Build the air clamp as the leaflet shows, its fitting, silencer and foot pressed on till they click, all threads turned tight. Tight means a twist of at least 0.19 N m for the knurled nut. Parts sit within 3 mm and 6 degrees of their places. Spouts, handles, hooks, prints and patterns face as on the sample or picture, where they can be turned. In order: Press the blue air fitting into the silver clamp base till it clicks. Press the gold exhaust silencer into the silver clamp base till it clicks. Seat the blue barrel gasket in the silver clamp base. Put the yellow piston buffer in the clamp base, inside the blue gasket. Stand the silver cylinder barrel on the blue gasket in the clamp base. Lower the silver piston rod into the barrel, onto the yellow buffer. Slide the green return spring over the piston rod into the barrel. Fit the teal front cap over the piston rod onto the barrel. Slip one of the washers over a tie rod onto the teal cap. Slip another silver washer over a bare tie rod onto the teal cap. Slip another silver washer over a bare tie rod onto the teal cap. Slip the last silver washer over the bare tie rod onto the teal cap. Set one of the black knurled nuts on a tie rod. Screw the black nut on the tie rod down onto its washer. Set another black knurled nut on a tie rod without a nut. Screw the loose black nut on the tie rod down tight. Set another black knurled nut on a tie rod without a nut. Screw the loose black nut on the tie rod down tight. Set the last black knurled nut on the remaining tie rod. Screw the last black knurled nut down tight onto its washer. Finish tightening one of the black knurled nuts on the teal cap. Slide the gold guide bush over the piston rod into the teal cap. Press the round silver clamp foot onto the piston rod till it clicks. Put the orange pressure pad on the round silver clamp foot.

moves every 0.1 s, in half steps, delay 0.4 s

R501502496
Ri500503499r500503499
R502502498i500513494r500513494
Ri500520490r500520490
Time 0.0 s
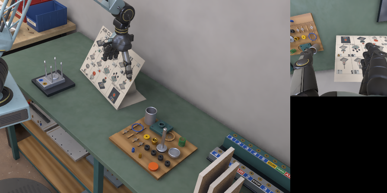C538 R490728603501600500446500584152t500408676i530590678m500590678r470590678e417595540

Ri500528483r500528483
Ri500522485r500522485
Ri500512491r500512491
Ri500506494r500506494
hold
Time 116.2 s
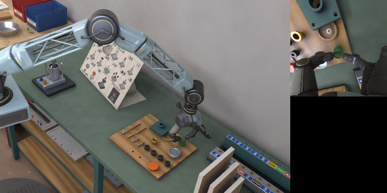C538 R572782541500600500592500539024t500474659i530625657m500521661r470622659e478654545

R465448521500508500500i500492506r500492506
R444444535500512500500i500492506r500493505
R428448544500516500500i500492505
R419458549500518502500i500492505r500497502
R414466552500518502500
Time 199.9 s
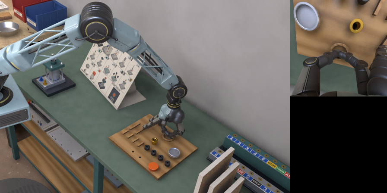C538 R557787553504600498413504549000t500487671i530619662m500506672r470619662e473643531

hold
R502502498
R502498498
R502496500
R502496500
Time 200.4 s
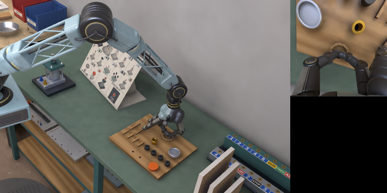C538 R557787553504600498411505545000t500486671i530619662m500506672r470619662e473643530

hold
R502502498
hold
hold
R500506498m500498499
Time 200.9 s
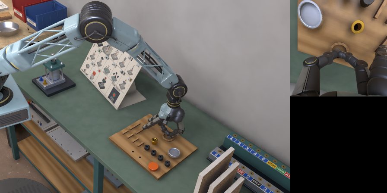C538 R557786553504600498411505545000t500486671i530619662m500506672r470619662e473642530

R500508500502500502500
R500510500
R500508500502500502500
R500506498
hold
R502504498
hold
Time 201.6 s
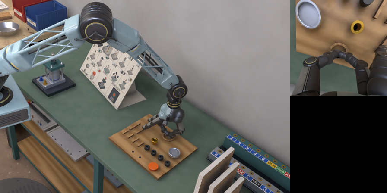C538 R556787553503600499411503546000t500486671i530619662m500506672r470619662e473643530

hold
R502506500
R502508500
R502510498
R502510498
hold
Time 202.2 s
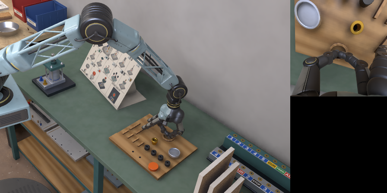C538 R556787553503600499411503546000t500486671i530619662m500506672r470619662e473643529

R502510498t500501500
hold
hold
hold
Rm500491497
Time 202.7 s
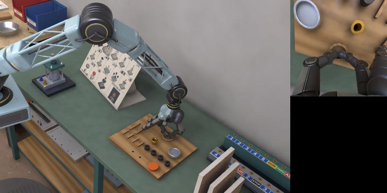C538 R556788553503600499411503545000t500487670i530619662m500507672r470619662e473644530

R502508500
hold
Rm500492496
hold
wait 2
Rt500497505m500486492
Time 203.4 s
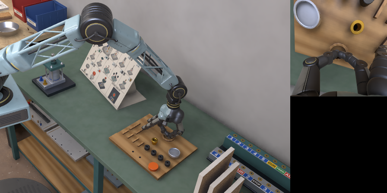C538 R556788553503600499411503546000t500487671i530619662m500506673r470619662e473644530

Rt500495505
Rt500518495m500486492
Rt500526484m500486492
Rt500525483
Rm500485492
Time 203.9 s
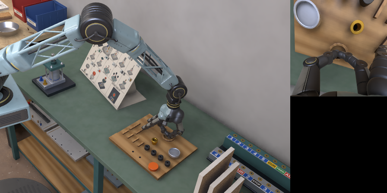C538 R556787553503600499411503546000t500486672i530619662m500505672r470619662e473643530

Rm500485492
Rm500485492
Rm500485493
Rm500485492
Rm500485492
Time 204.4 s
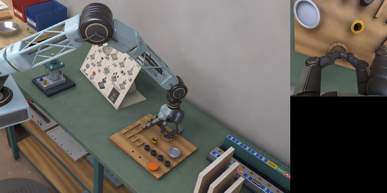C538 R556788553503600499411503545000t500492669i530619662m500509672r470619662e473644530

Rm500486493
Rm500486493
Rm500486493
R500504498
R500500498m500486492
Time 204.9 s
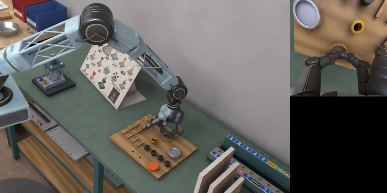C538 R556788553503600499411503546000t500494668i530619662m500511670r470619662e473644530

R502498498
R502496500m500486493
R502496500m500486493
R502496498m500486493
R502498498m500486493
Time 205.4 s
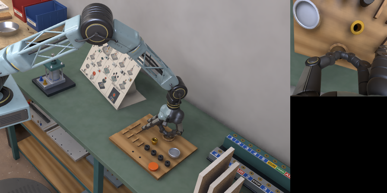C538 R556788553503600499411503546000t500495667i530619662m500512669r470619662e473644529

Rm500486493
Rm500486493
Rm500486493
Rm500486493
Rt500502501m500492501
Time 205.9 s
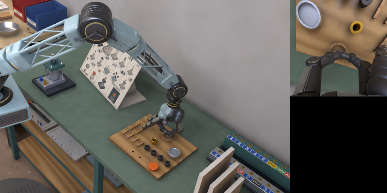C538 R556786553503600499411503546000t500496667i530619662m500513668r470619662e473643529

Rt500498504
Rm500493501
Rt500501500m500493501
Rm500493501
Rt500501500m500493501
Rt500496503m500495501
Rm500497502
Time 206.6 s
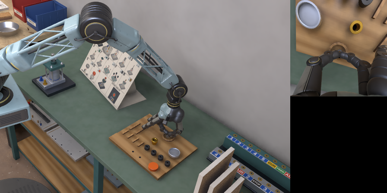C538 R556786553503600499411503546000t500491671i530619662m500511670r470619662e473643529

Rm500499502
Rm500500502
Rm500502503
hold
hold
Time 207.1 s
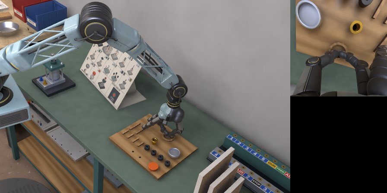C538 R556786553503600499411503546000t500488675i530619662m500509675r470619662e473643529

R502502500501500504500
R502502500503500507500m500501501
R502502500504500509500
R500502502505500507500
R500506502m500500499
R502508500m500499499
R502510500
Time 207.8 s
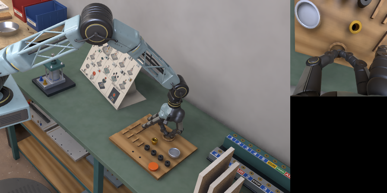C538 R556786553500600500411500546001t500487675i530619662m500511678r470619662e473643529

R502510498m500501500
R505510497t500500501
R505510497500500502500m500501501
R507510495t500499502m500501501
R507512495t500498503
R507512495t500495504m500499500
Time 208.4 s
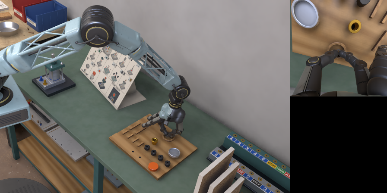C538 R555786554498600502411497546000t500487675i530619662m500510678r470619662e474645527

R507512495t500492504m500498499
Rt500488504m500498499
R505514497t500485503
Rt500483503
Rt500482502m500499500
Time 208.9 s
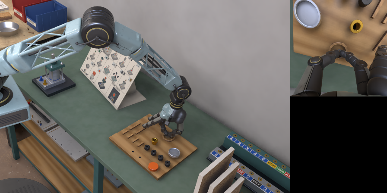C538 R556786553497600501411497546000t500491675i530619662m500512679r470619662e475646527

hold
Rt500487503
R505510497500500498500t500490505
R500506498499500496500t500493506m500502500
R498506500495500493500t500499505m500503501
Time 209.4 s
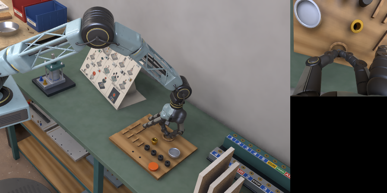C538 R557786553497600501411497546001t500486675i530619662m500511678r470619662e475646527

R498508500494500491500t500503504m500501500
R498512500495500493500t500505502
Rt500507500m500499500
Rt500507497
Rt500505494
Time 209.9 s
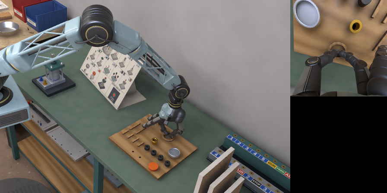C538 R556786553500600500411500545003t500485677i530619662m500511678r470619662e474644528

Rt500497496
R500510500t500492497
R502504498t500497499
R505500497t500500501m500502501
R502500498m500503501
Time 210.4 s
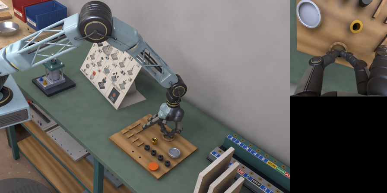C538 R556786553504600498411504545000t500490677i530619662m500511678r470619662e472642530

R500502500m500501500
R498508500
R500512498m500499500
R502512498
R505510497m500502501
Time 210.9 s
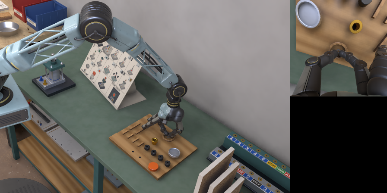C538 R556786553503600498411504545001t500486675i530619662m500511678r470619662e472642530

R507510497m500503502
R509510496t500500501m500504502
R511512494m500505502
Rt500500501m500504502
R509514496m500502502
